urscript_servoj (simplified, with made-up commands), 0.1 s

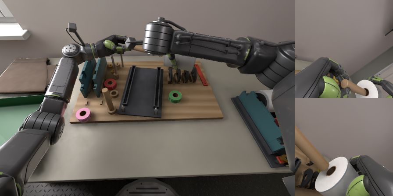R joints 90 20 -84 102 32 -115 79, 552 -118 229, 21 -39 -89, 89 -29 34, 84, tips 16 -2 124, 21 97 125, 4 97 125, -12 98 122, -28 94 107. L joints 50 17 -17 59 107 -67 16, 615 70 229, -31 -95 -2, -95 31 0, 14, tips 15 -32 124, 23 -61 125, 5 -60 125, -10 -43 56, -22 -42 51. Torso joints 343. Base. Head 0 52. Camera 100 0 545, 62 0 -79, 0 -100 0
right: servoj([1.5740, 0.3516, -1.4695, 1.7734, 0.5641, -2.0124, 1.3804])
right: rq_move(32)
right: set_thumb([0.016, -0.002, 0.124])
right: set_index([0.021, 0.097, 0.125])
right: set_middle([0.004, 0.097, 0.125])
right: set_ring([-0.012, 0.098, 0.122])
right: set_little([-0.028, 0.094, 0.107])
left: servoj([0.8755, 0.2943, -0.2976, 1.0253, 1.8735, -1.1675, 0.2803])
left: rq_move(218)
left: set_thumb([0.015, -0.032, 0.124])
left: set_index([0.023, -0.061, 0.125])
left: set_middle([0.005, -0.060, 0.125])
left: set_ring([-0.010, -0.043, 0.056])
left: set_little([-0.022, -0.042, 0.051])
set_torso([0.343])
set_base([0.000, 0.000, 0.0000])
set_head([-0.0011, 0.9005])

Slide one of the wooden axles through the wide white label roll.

right: servoj([1.5763, 0.3502, -1.4676, 1.7736, 0.5653, -2.0158, 1.3784])
right: rq_move(71)
right: set_thumb([0.015, 0.033, 0.122])
right: set_index([0.021, 0.083, 0.127])
right: set_middle([0.004, 0.087, 0.125])
right: set_ring([-0.012, 0.092, 0.123])
right: set_little([-0.028, 0.095, 0.108])
left: servoj([0.8486, 0.3009, -0.2966, 1.0831, 1.8620, -1.1342, 0.3140])
left: rq_move(255)
left: set_thumb([0.018, -0.057, 0.114])
left: set_index([0.021, -0.046, 0.119])
left: set_middle([0.006, -0.048, 0.119])
left: set_little([-0.021, -0.042, 0.051])
set_base([0.000, 0.000, -0.0002])
